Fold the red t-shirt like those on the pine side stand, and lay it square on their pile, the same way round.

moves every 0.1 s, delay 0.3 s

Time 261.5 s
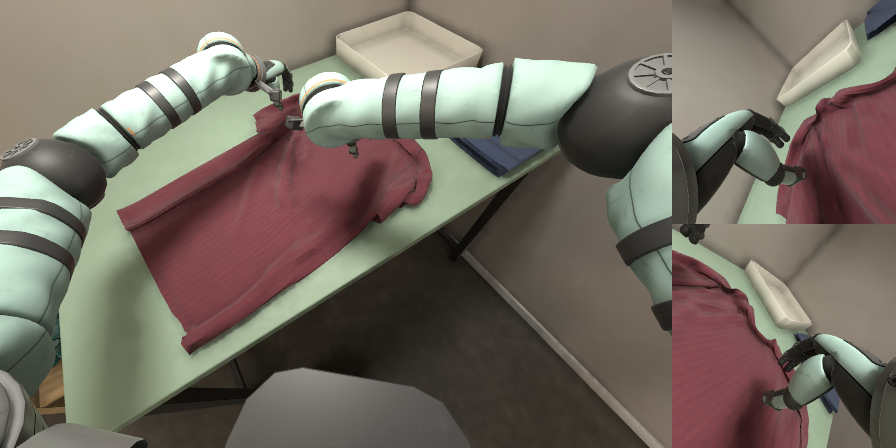C559 R510599356509598515550482585040t512513605i518565605m503566605e558541294 L467599398509596526468528409040t513487605i518435605m504434605e412564304

B447542499
B449541499
B451539499
B454536499
B458533500
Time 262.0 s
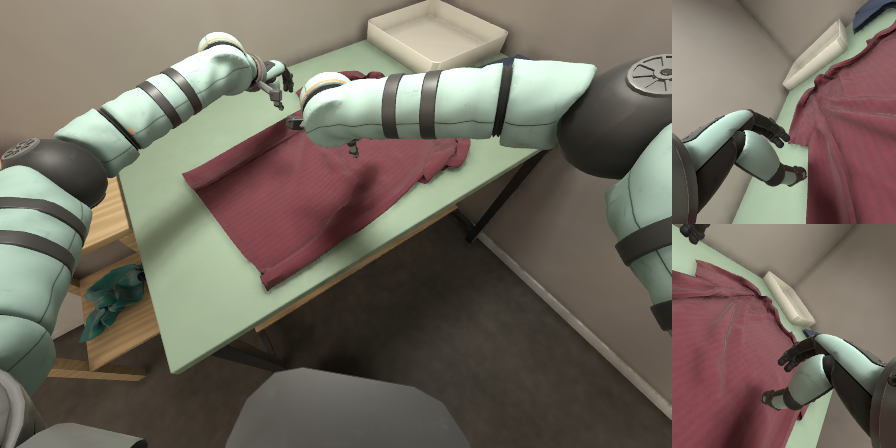C559 R510599356509598515550482585040t512513605i518565605m503566605e556541291 L467599398510596526468528409040t513487605i518435605m504434605e410564302

B463530500
B468526499
B474521499
B479516500
B486511500
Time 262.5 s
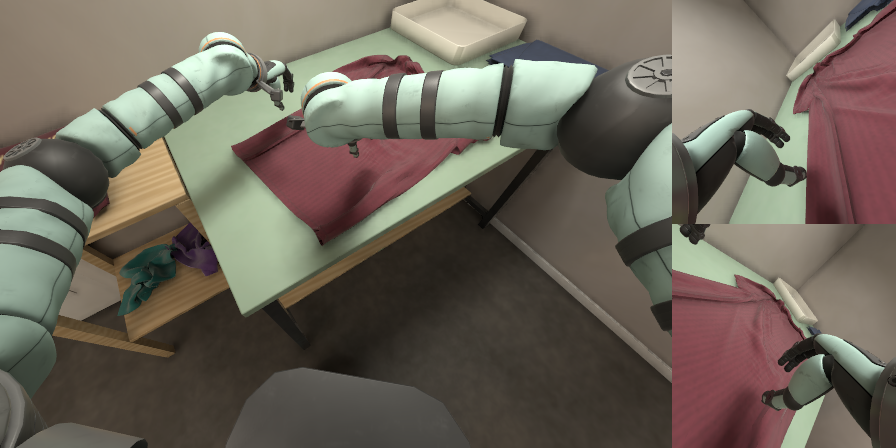C559 R511599357509598515550482585040t512513605i518565605m503566605e559541295 L467599399510596526468528409040t513487605i518435605m504434605e414564305

B492506500
hold
hold
hold
hold
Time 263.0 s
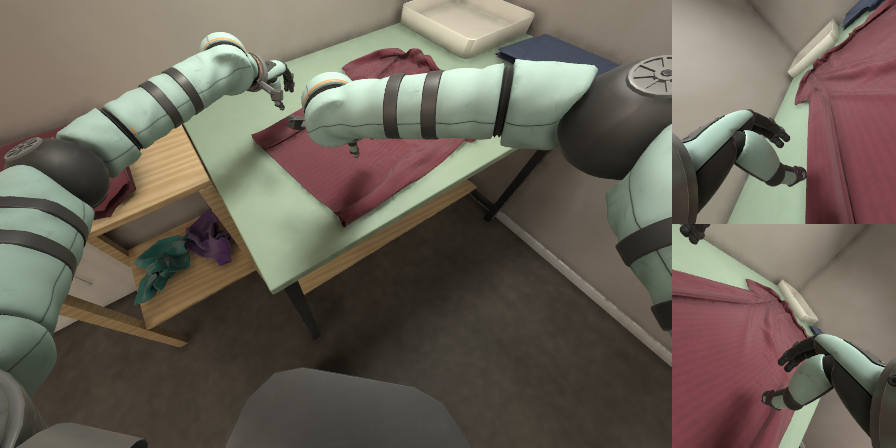C559 R511599357509598515550482585040t512513605i518565605m503566605e560541295 L468599399510596526468528409040t513487605i518435605m504434605e414564306

hold
hold
hold
hold
R500499495500497500500t500498500i500502500m500502500 L500499497499497500500t500502500i500498500m500498500
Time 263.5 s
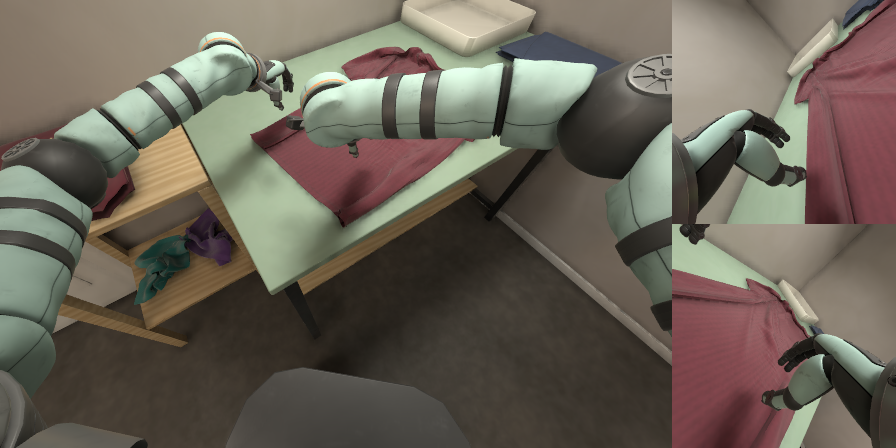C559 R510599356509598515550482585040t512513605i518565605m503566605e559541294 L467599398509596526468528409040t513487605i518435605m504434605e413564304

R498499491499495501500t500497500i500503500m500503500 L497499495499494501500t500503500i500497500m500497500
R498499489499493501500 L496498493499491501500
R498499488499492500500 L496498492498490501500
R497499487499491501500 L496499493498489501500
R497500486498490501500 L496499493498488500500
